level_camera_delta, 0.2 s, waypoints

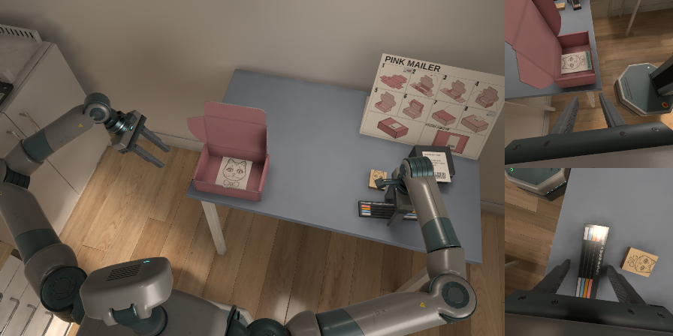R 422 1184 534, 0 100 0, 8 0 100, 90. L -323 1067 680, 55 83 -12, -22 0 -98, 50. Base. Camera 1207, -2 86 51, 100 3 0

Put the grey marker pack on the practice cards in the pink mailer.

R500507499500500500500 L500500500 B500500500
